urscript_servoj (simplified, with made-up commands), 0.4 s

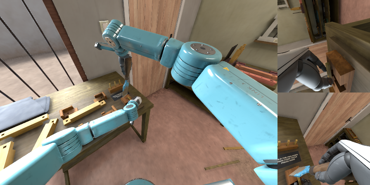R joints 106 -4 -86 50 62 -91 81, 634 -10 301, -4 6 -100, 88 -47 -7, 22, tips 13 25 125, 20 59 124, 4 65 126. L joints 56 3 -78 72 -14 -56 9, 617 -29 64, 74 42 -53, -49 87 0, 11, tips 15 -29 124, 15 -65 126, 6 -44 74. Torso joints 315. Base. Head -9 43. Camera 148 -12 576, 72 -11 -68, -15 -99 0
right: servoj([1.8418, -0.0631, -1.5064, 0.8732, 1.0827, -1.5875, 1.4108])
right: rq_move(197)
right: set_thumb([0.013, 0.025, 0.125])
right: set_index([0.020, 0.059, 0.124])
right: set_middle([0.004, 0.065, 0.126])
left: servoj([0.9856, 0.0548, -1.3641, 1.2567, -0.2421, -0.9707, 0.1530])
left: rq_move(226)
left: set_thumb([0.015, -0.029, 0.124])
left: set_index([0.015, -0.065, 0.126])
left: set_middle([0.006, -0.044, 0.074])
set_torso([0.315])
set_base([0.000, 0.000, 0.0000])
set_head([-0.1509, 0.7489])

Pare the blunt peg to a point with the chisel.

right: servoj([1.8514, -0.1810, -1.4787, 0.6079, 1.1159, -1.4630, 0.9669])
right: rq_move(238)
right: set_thumb([0.014, 0.048, 0.118])
right: set_index([0.020, 0.050, 0.121])
right: set_middle([0.004, 0.054, 0.122])
left: servoj([0.9851, 0.0556, -1.3642, 1.2585, -0.2426, -0.9712, 0.1532])
left: set_index([0.015, -0.065, 0.125])
left: set_middle([0.006, -0.043, 0.074])
set_base([0.000, 0.000, 0.0005])
